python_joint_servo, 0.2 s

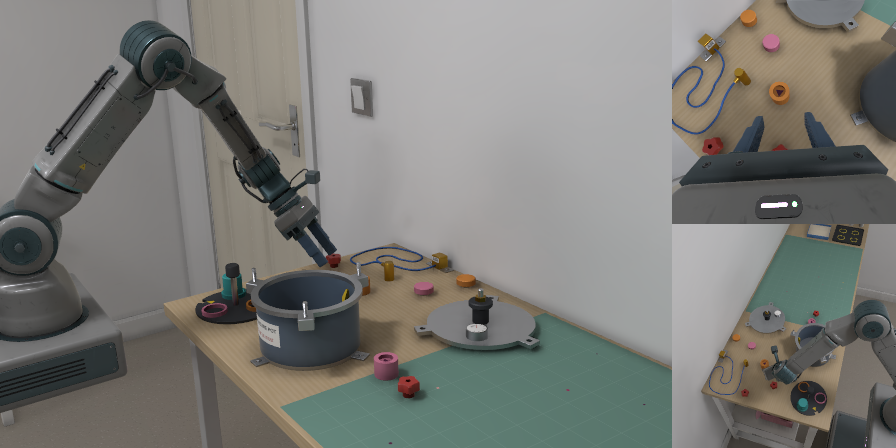R joints 17 37 29 112 97 -43 119, 621 -46 85, 41 -42 -81, -72 -69 -1, 58. Torso joints 487. Camera -119 -1379 645, 48 82 -31, 86 -51 -5
arm.servo_j([0.294, 0.646, 0.501, 1.948, 1.687, -0.749, 2.079])
arm.gripper.move(0.058)
torso.move(0.487)

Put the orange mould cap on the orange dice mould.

arm.servo_j([0.328, 0.712, 0.480, 1.816, 1.677, -0.704, 1.943])
